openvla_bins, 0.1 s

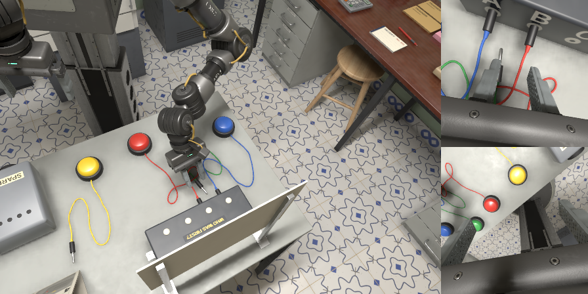R -380 -116 676, -8 51 86, -100 -4 -7, 110. L -77 97 968, 20 79 57, -82 46 -35, 36. Camera 965, 8 -51 -86

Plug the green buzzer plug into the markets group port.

128 128 128 128 128 128 255 126 123 134 129 127 125 84
